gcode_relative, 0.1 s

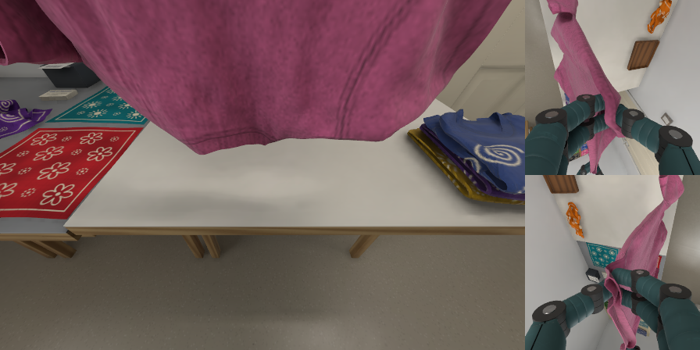R 361 -122 1321, 45 45 -77, -89 11 -45, 0, tips 0 -5 143, 12 7 145, -12 8 145. L 363 159 1328, 45 -46 -76, 88 11 46, 0, tips 0 6 143, 12 -7 146, -12 -7 145. Base. Head 0 45. Camera 190 0 1049, 71 0 -71, 0 -100 0

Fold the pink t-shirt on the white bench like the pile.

T1 G91 G1 X-9.2 Y-0.7 Z-3.0 A-0.1 B1.3 C0.2 S0.0
T2 G91 G1 X-9.4 Y-0.6 Z-2.6 A0.0 B1.3 C-0.2 S0.0
